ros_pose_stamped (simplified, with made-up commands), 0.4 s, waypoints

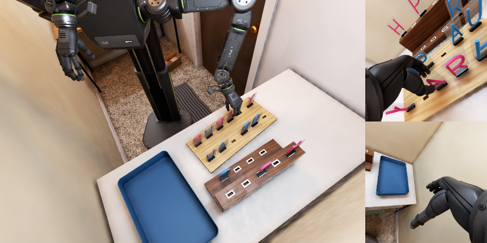R 386 24 516, 0 0 -100, 100 0 0, 81, tips 13 -10 103, 18 89 104, 3 90 105, -11 90 102, -24 88 86. L 261 517 100, 0 0 -100, -73 -69 0, 27, tips 13 -19 104, 20 -59 105, 6 -59 105, -8 -33 55, -18 -33 50. Base. Camera 796 439 865, -51 -18 -84, -12 98 -14
right_pose: {position: {x: 0.3858, y: 0.0239, z: 0.5163}, orientation: {x: -0.707, y: -0.707, z: 0.001, w: 0.001}}
right_gripper: {position: 0.0806}
right_thumb: {thumb_x: 0.0126, thumb_y: -0.0104, thumb_z: 0.1033}
right_index: {index_x: 0.0177, index_y: 0.0890, index_z: 0.1043}
right_middle: {middle_x: 0.0033, middle_y: 0.0896, middle_z: 0.1053}
right_ring: {ring_x: -0.0105, ring_y: 0.0899, ring_z: 0.1022}
right_little: {little_x: -0.0237, little_y: 0.0879, little_z: 0.0858}
left_pose: {position: {x: 0.2607, y: 0.5166, z: 0.1004}, orientation: {x: 0.918, y: -0.396, z: 0.001, w: 0.001}}
left_gripper: {position: 0.0274}
left_thumb: {thumb_x: 0.0131, thumb_y: -0.0187, thumb_z: 0.1043}
left_index: {index_x: 0.0201, index_y: -0.0589, index_z: 0.1054}
left_middle: {middle_x: 0.0056, middle_y: -0.0585, middle_z: 0.1053}
left_ring: {ring_x: -0.0083, ring_y: -0.0335, ring_z: 0.0552}
left_little: {little_x: -0.0176, little_y: -0.0331, little_z: 0.0499}
base: {forward: 0.0000, left: 0.0000, turn_left: 0.000}

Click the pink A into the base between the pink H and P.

right_pose: {position: {x: 0.3852, y: 0.0235, z: 0.5164}, orientation: {x: -0.707, y: -0.707, z: 0.001, w: 0.001}}
left_pose: {position: {x: 0.2606, y: 0.5163, z: 0.0952}, orientation: {x: 0.918, y: -0.396, z: 0.000, w: 0.000}}
left_gripper: {position: 0.0149}
left_thumb: {thumb_x: 0.0131, thumb_y: -0.0238, thumb_z: 0.1043}
left_index: {index_x: 0.0201, index_y: -0.0509, index_z: 0.1054}
left_middle: {middle_x: 0.0056, middle_y: -0.0505, middle_z: 0.1053}
left_ring: {ring_x: -0.0083, ring_y: -0.0334, ring_z: 0.0546}
left_little: {little_x: -0.0174, little_y: -0.0331, little_z: 0.0501}
base: {forward: -0.0001, left: 0.0002, turn_left: 0.000}
